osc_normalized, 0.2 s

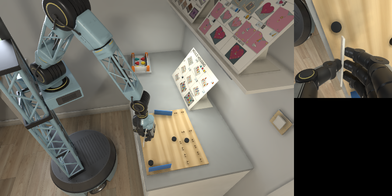R 371 -508 91, 6 -6 -100, 72 -69 9, 0, tips 0 -14 175, 30 9 178, 0 9 177, -30 9 178. Camera 50 -967 966, 41 57 -71, 82 -57 1

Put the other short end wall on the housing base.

[0.145, 0.235, 0.138, -0.002, -0.002, 0.140, 1.00, 0.000, 0.000, 0.000, 0.000, 0.000, 0.000, 0.000, 0.000, 0.000, 0.000, 0.000, 0.000]
